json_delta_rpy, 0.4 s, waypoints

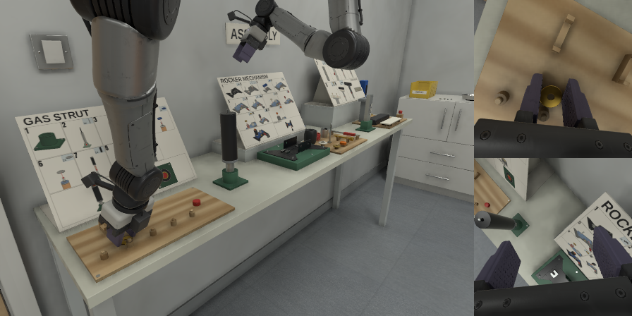R 304 -165 1168, 37 44 -82, 76 -65 0, 94. L 203 419 807, 46 7 -89, 14 -99 0, 29. Base. Camera -330 670 1168, 59 -73 -34, -79 -62 -3

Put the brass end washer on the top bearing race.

{"right": {"position": {"x": -0.3, "y": 0.0, "z": -0.3}}, "left": {"position": {"x": -3.6, "y": -108.3, "z": 98.1}, "rotation": {"roll": 0.0, "pitch": -0.1, "yaw": -19.9}, "grip": 0.25}, "base": {"forward": 0.0, "left": -0.1, "turn_left": 0.0}}
